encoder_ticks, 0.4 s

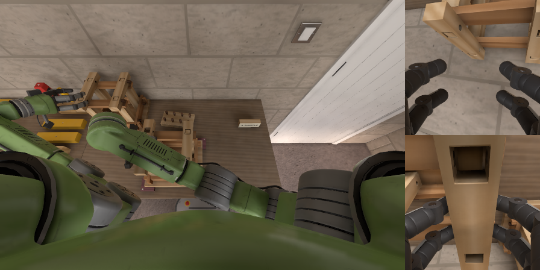R joints -67 1 74 40 38 -138 24, 333 238 260, 26 2 -96, 0 100 2, 35, tips 19 -25 146, 18 26 146, -18 26 146, -18 -25 146. L joints 60 10 53 56 105 -128 -99, 511 521 349, 76 -38 -53, 36 92 -14, 55, tips 18 36 146, 18 -35 147, -18 -36 146, -18 36 146. Torso joints 795. Base. Head 0 63. Camera 96 4 822, 45 0 -89, 0 -100 0
1289,2061,2889,2508,2479,483,2319,35,19,-25,146,18,26,146,-18,26,146,-18,-25,146,2731,2161,2648,2684,3248,593,925,55,18,36,146,18,-35,147,-18,-36,146,-18,36,146,795,0,0,2048,2048,2765

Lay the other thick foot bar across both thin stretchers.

1289,2056,2874,2517,2464,504,2308,20,19,2,133,18,-13,126,-18,-14,125,-18,15,125,2731,2161,2648,2684,3248,593,925,55,18,36,146,18,-35,147,-18,-36,146,-18,36,146,795,0,0,2048,2048,2765
